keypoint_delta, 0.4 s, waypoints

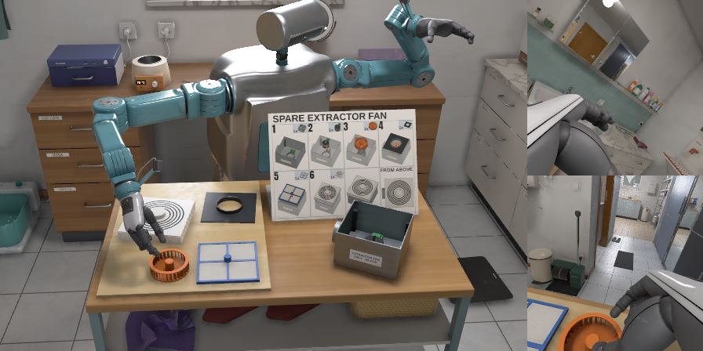R -247 854 1089, 52 85 -7, -12 0 -99, 23, tips 15 20 124, 16 73 125, 6 43 75. L 542 508 1614, 4 11 -99, -100 5 -4, 96, tips 15 12 123, 21 -106 124, 4 -106 125. Base. Camera 1818, 0 52 86, 100 -1 0

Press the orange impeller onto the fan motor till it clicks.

R519543498498500490501500509t500507500i500493500m500500500 L500500500 B500500500
